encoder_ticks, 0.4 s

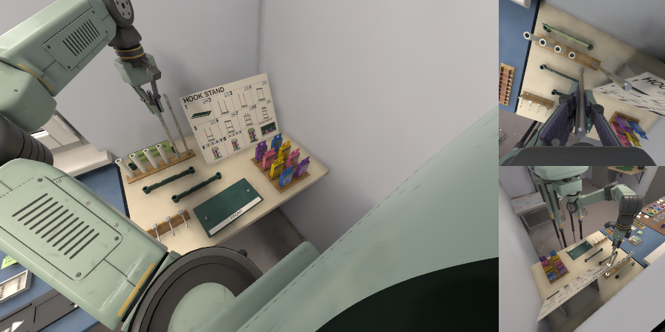R joints -34 116 85 73 67 101 115, 796 -63 290, 2 0 -100, 38 -92 0, 9. Torso joints 618. Base. Camera 220 -42 592, 53 -35 -77, -56 -83 0
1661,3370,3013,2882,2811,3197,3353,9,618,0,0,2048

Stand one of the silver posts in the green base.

1620,3379,2966,3005,2795,3194,3058,0,618,0,0,2048
